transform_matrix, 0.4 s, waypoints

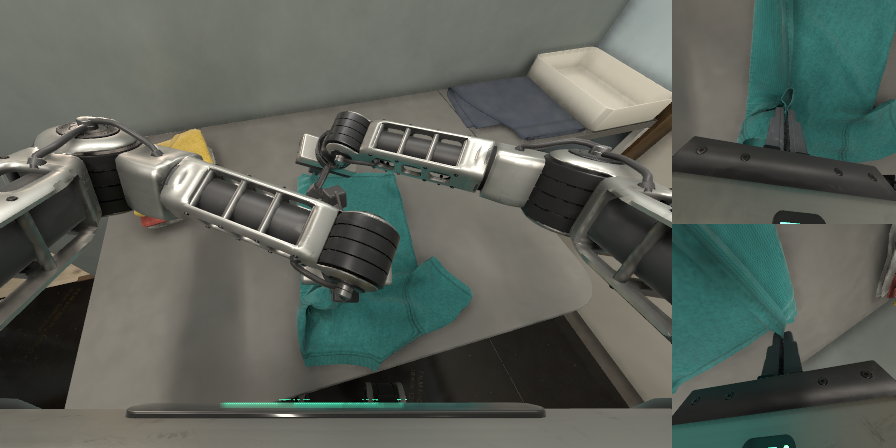R 561 46 830, 50 32 -80, 0 93 37, 3. L 296 -4 854, 31 8 -95, 0 -100 -9, 4. Base. Head 0 56. Camera 111 0 1278, 56 0 -83, 0 -100 0
right matrix: -0.865 -0.002 0.502 0.561 0.184 0.930 0.319 0.046 -0.468 0.369 -0.803 0.830; gripper: 0.003
left matrix: 0.951 0.002 0.308 0.296 -0.025 -0.996 0.084 -0.004 0.307 -0.087 -0.948 0.854; gripper: 0.004
base: 0.000 0.000 0.000
head: -0.001 0.980

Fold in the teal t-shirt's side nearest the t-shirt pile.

right matrix: -0.860 -0.004 0.511 0.560 0.153 0.952 0.265 0.074 -0.487 0.306 -0.818 0.839; gripper: 0.001
left matrix: 0.952 0.003 0.307 0.297 -0.025 -0.996 0.087 0.033 0.306 -0.090 -0.948 0.874; gripper: 0.001
head: -0.001 0.978
